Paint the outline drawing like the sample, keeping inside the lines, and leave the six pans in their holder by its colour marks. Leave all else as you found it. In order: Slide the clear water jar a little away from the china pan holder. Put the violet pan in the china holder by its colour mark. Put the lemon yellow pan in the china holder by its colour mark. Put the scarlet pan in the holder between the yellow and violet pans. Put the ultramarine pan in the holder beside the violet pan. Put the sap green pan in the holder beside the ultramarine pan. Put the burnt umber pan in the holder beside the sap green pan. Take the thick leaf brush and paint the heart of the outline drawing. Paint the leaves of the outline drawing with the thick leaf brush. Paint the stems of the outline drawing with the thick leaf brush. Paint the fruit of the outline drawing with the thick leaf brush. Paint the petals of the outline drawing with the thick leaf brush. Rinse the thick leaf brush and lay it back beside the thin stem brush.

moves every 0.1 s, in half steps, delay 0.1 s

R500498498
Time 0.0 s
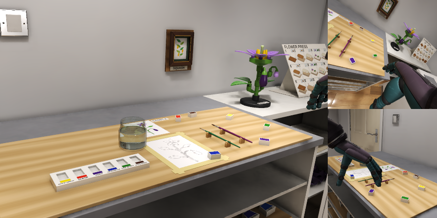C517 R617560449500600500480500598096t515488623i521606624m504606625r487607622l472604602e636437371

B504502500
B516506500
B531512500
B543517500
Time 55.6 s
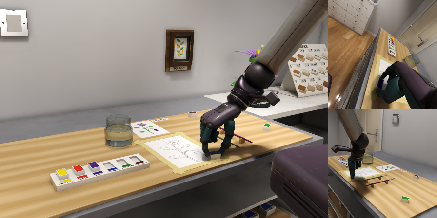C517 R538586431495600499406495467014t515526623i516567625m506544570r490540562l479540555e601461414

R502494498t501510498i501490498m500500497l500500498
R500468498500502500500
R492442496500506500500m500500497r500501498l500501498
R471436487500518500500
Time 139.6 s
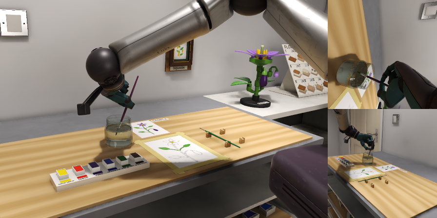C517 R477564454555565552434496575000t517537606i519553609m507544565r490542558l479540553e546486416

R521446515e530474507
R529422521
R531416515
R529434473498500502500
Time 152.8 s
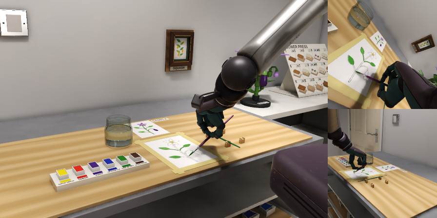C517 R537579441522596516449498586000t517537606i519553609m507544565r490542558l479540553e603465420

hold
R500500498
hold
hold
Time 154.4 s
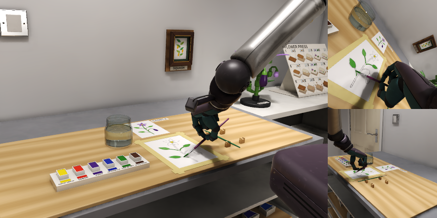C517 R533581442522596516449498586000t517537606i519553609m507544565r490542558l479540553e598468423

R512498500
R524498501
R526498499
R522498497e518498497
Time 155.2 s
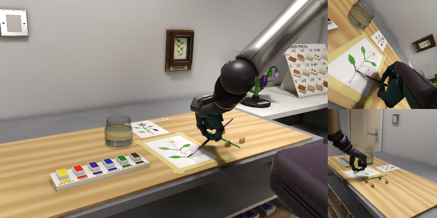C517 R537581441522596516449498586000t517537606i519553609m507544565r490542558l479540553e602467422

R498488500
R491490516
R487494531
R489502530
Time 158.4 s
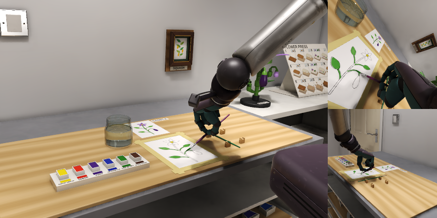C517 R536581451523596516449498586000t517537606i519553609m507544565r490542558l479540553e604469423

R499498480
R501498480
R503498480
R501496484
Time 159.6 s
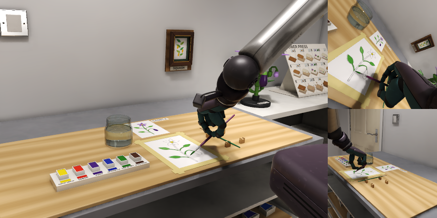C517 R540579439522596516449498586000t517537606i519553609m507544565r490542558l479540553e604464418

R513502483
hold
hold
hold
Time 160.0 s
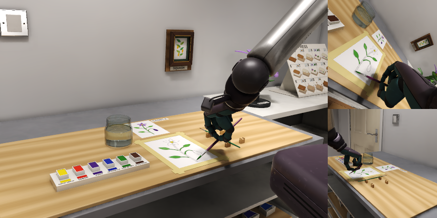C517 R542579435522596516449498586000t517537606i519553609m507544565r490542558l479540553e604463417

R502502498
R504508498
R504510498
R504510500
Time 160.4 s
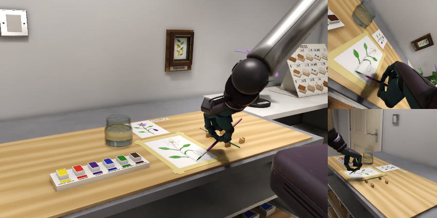C517 R542580436523596516449498586000t517537606i519553609m507544565r490542558l479540553e604464418

R498504508
R489500516
R485498519
R485498519e498512512
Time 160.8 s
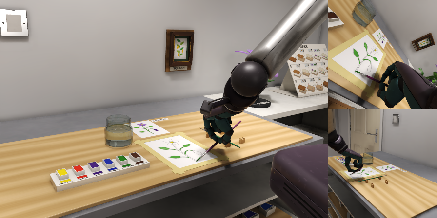C517 R541581437523596516449498586000t517537606i519553609m507544565r490542558l479540553e603465420

R483498519
R483498519
R485498517
R491500516
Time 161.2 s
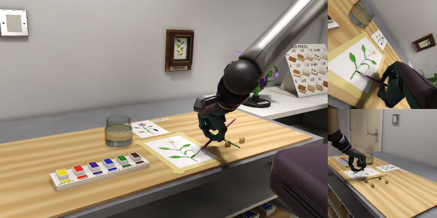C517 R538581441523596516449498586000t517537606i519553609m507544565r490542558l479540553e602467422

R491500516
R491498516
R489498516
R491498516
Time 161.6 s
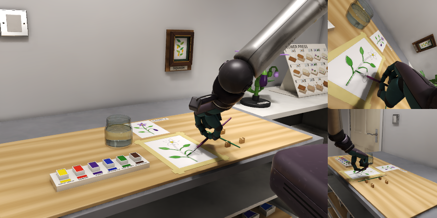C517 R536581444523596516449498586000t517537606i519553609m507544565r490542558l479540553e602468423

R489498518
R489498520
R489498520
R489498520
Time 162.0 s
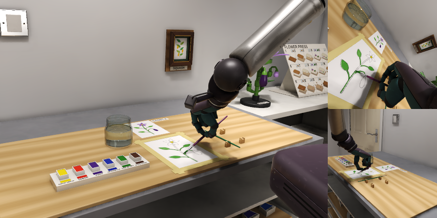C517 R534581448523596516449498586000t517537606i519553609m507544565r490542558l479540553e601469424

R489498518
R491500518
R493500516
R493498516
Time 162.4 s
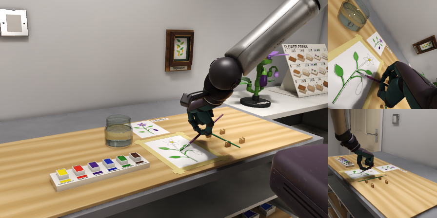C517 R531581451523596516449498586000t517537606i519553609m507544565r490542558l479540553e600470425

R493498518e502510510
R491498520
R493498522
R493498522
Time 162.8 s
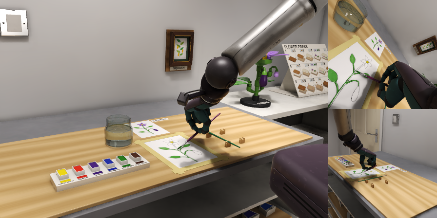C517 R530581455523596516449498586000t517537606i519553609m507544565r490542558l479540553e600471426

R493498520
R491498522
R493498522
R495498522
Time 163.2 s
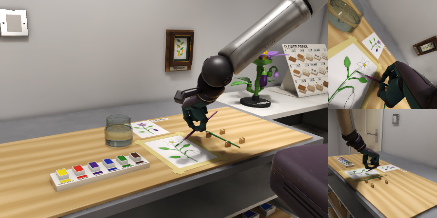C517 R528581459523596516449498586000t517537606i519553609m507544565r490542558l479540553e599473427

R495498522
R495498522
R499498516
R504500504
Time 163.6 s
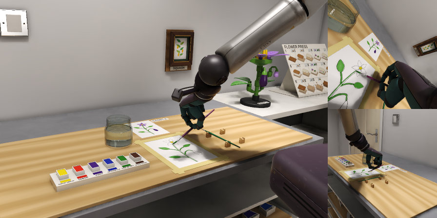C517 R527581463523596516449498586000t517537606i519553609m507544565r490542558l479540553e599473428

R508498490
R509498478
R509498474
R509500474e504498498
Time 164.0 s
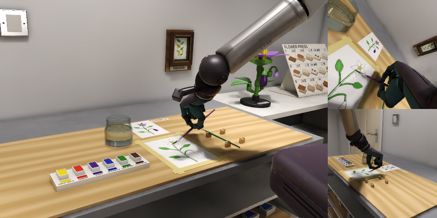C517 R528581462522596516449498586000t517537606i519553609m507544565r490542558l479540553e599473427

R509498476e506498498
R511498474
R511498474
R511498474
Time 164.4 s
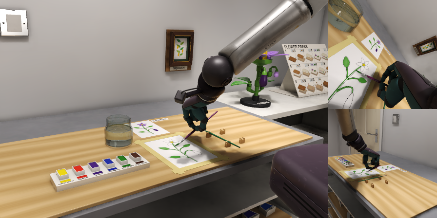C517 R529581458522596516449498586000t517537606i519553609m507544565r490542558l479540553e600472427

R511498474
R513498475
R513500479
R511500482
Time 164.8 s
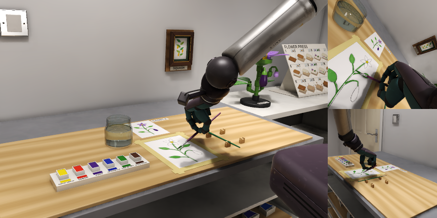C517 R531581453522596516449498586000t517537606i519553609m507544565r490542558l479540553e601470425

R511500484
R511498482
R513498479
R515498475
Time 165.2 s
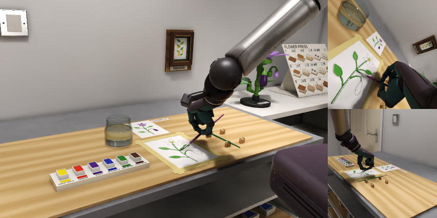C517 R533581450522596516449498586000t517537606i519553609m507544565r490542558l479540553e601469424

R515498477
R517498477
R515498481
R511498482e506500498
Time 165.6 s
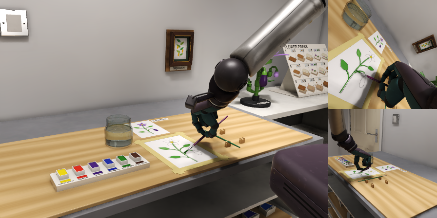C517 R535581447522596516449498586000t517537606i519553609m507544565r490542558l479540553e601468423

R511500480
R515500479
R517500479
R515498481
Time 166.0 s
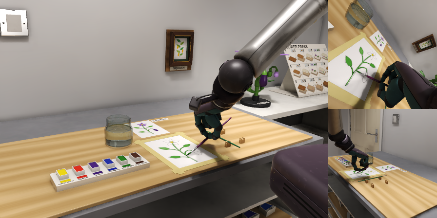C517 R537581443522596516449498586000t517537606i519553609m507544565r490542558l479540553e603467422

R515498481
R517498481
R517498479
R517500479
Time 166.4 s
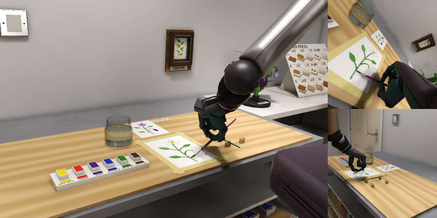C517 R540581440522596516449498586000t517537606i519553609m507544565r490542558l479540553e603466420

R517500479
R517498479
R511496484
R504492492
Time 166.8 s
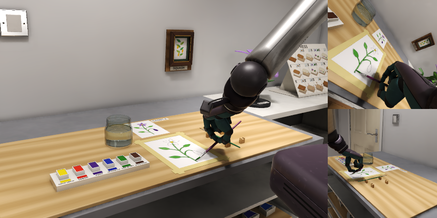C517 R542581436522596516449498586000t517537606i519553609m507544565r490542558l479540553e604464419

R506482500
R508474504
R510478502e517486481
Re510496492
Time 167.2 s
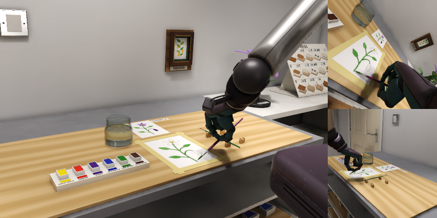C517 R543578436523596516449498586000t517537606i519553609m507544565r490542558l479540553e606461415

R502498500
hold
hold
R496474500502500498500
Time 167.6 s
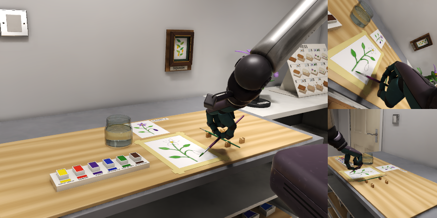C517 R543578436523596516449498586000t517537606i519553609m507544565r490542558l479540553e606462415

R484448503504498494500
R453434514511496486500
R423438521517492479500
R403444526519490473500e419514523
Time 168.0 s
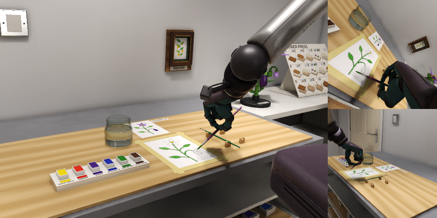C517 R539569438527594520447497585000t517537606i519553609m507544565r490542558l479540553e601457410

R397444528521490473500e413524528
R397444528521490473500
R399444528523490471500
R399444528523488471500
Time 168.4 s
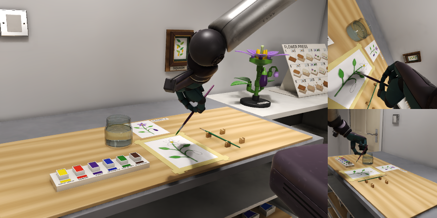C517 R522560444539586532442496581000t517537606i519553609m507544565r490542558l479540553e590460414

R399446528523488473500
R401452532521490475500
R403460532519492479500
R409476534513494485500
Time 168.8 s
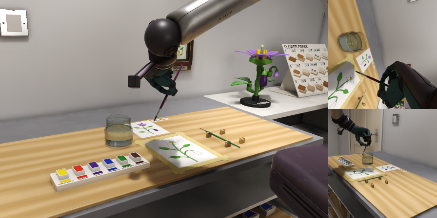C517 R502549451552571547436497577000t517537606i519553609m507544565r490542558l479540553e569468415

R414488537508496490500
R427500535
R437504529
R461504518502498500500
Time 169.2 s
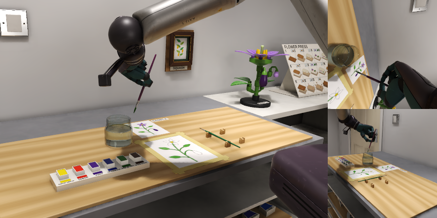C517 R486547457556566551434498575000t517537606i519553609m507544565r490542558l479540553e557476416

hold
hold
hold
R496518492
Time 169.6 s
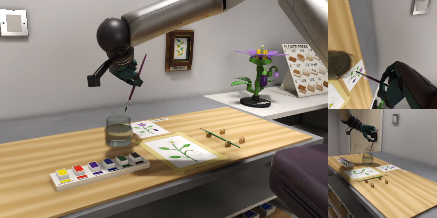C517 R483548459556565552434497575000t517537606i519553609m507544565r490542558l479540553e556477417

R489540486e478528509
R483558479
R481562479
R483558479
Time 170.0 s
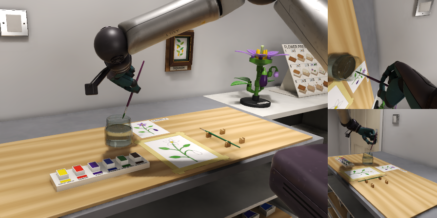C517 R480555457555565552433497575000t517537606i519553609m507544565r490542558l479540553e551483418

R485552481500500502500
R490532488
R498510494
R510476504
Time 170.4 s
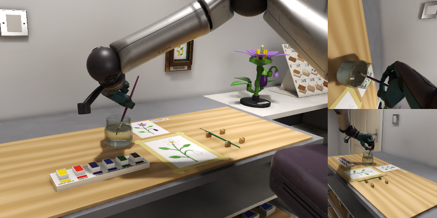C517 R477564454555566552434497575000t517537606i519553609m507544565r490542558l479540553e547487418

R519446515
R529422521
R531416515
R529432473
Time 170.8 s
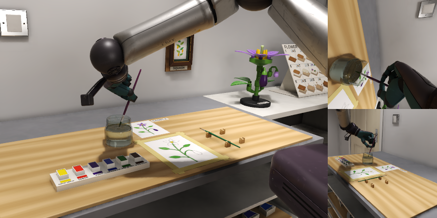C517 R481554457555566552434497575000t517537606i519553609m507544565r490542558l479540553e554480417

R525460429498502502500
R524494403492504512500
R528522407485508521500e518486499
R533540425479512527500
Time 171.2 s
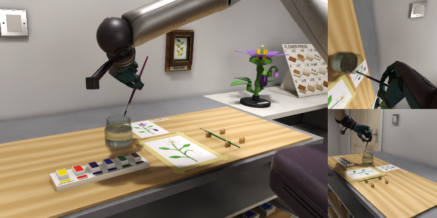C517 R485549445553569549434496575000t517537606i519553609m507544565r490542558l479540553e557474414

R535548439475514531500
R534550445473514533500
R534552445473512535500
R534552447473512533500
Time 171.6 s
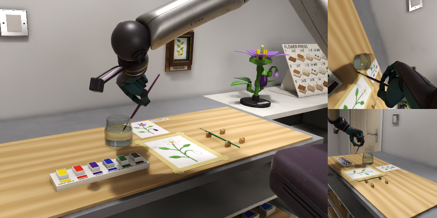C517 R490558434541585534442496581000t517537606i519553609m507544565r490542558l479540553e564473418

R532552449475512533500
R526554459479510525500
R519552469485508519500
R513536483492504510500
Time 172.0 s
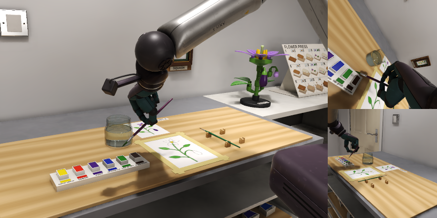C517 R494569425525595519448497585000t517537606i519553609m507544565r490542558l479540553e568474421

R506518492
hold
hold
hold
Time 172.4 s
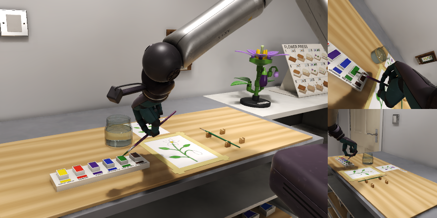C517 R495572423523596516449498586000t517537606i519553609m507544565r490542558l479540553e568474422

R504504500
R504512500
R504516500
R504514500
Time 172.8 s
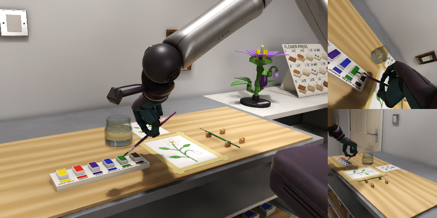C517 R495574423523596516449498586000t517537606i519553609m507544565r490542558l479540553e568475422

R500506506
R496502512
R500498504
R506498492
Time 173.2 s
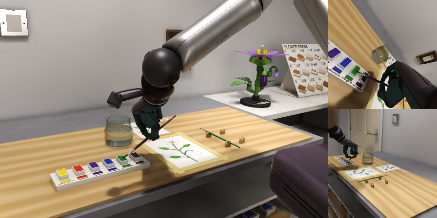C517 R495575425523596516449498586000t517537606i519553609m507544565r490542558l479540553e567476423

R507490486
R506480492
R513472513e528488501
R531470535e548484506
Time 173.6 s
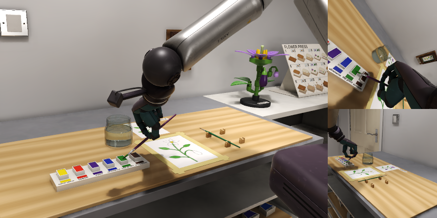C517 R495573424523596516449498586000t517537606i519553609m507544565r490542558l479540553e569474422

R552478562
R567490581
R576500591
R580502595500500502500
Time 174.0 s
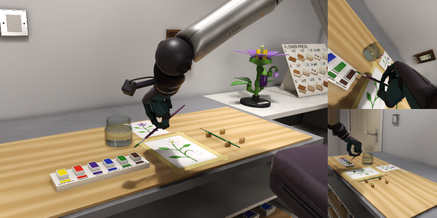C517 R504570435523596516449498586000t517537606i519553609m507544565r490542558l479540553e582471424

R580504597
R580504597e584498507
R578508593
R571516585
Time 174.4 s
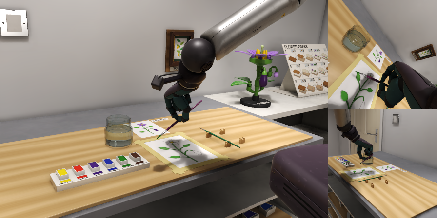C517 R517571451522596516449498586000t517537606i519553609m507544565r490542558l479540553e594470424

R552534560500500500500
R531546535
R513538513
hold
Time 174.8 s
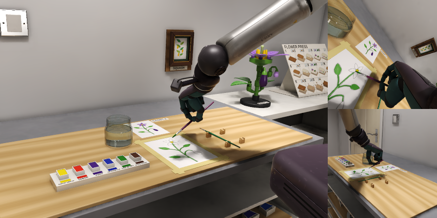C517 R527578463523596515449498586000t517537606i519553609m507544565r490542558l479540553e602473428

hold
R502498498
hold
R502500500
